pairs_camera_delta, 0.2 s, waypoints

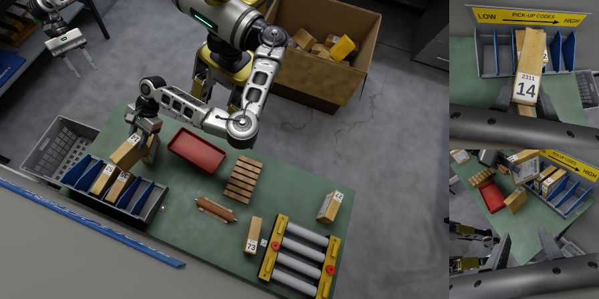R -470 -266 873, 42 81 42, -79 55 -27, 47. L -292 -24 853, -41 75 52, -78 -58 21, 34. Base. Camera 987, 4 -39 -92

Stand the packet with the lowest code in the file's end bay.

R: position x=+0 y=+0 z=+0 | L: position x=+33 y=+37 z=-12 rotation rx=+0.3 ry=-2.7 rz=-6.4 grip=-4 | base forward=+0 left=+0 turn_left=+0.0
